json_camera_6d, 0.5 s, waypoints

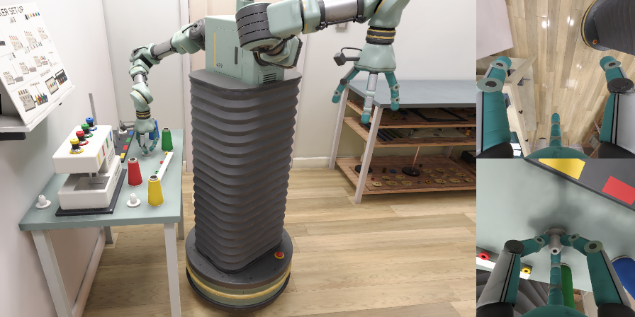R -408 -45 1509, -3 89 46, 4 -46 89, 19, tips 0 -19 147, 14 8 147, -14 8 147. L 310 -127 824, -3 89 46, -67 -36 65, 142, tips 0 82 147, 71 -41 147, -71 -41 147. Base. Camera 698, 3 -89 -46
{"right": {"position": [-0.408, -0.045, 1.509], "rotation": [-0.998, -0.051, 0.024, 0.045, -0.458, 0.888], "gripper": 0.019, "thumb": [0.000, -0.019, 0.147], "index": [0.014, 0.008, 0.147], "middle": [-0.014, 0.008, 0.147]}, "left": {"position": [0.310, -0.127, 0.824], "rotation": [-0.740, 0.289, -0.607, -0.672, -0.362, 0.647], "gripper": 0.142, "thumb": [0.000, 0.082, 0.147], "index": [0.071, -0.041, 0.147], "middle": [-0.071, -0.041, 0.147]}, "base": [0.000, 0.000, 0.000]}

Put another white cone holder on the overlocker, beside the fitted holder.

{"right": {"position": [-0.408, -0.044, 1.509], "rotation": [-0.998, -0.057, 0.037, 0.059, -0.458, 0.887], "gripper": 0.001, "thumb": [0.000, -0.009, 0.143], "index": [0.006, 0.004, 0.142], "middle": [-0.003, 0.002, 0.141]}, "left": {"position": [0.310, -0.128, 0.824], "rotation": [-0.740, 0.288, -0.608, -0.672, -0.361, 0.646], "gripper": 0.142, "thumb": [0.000, 0.082, 0.147], "index": [0.071, -0.041, 0.147], "middle": [-0.071, -0.041, 0.147]}, "base": [0.001, 0.000, 0.000]}
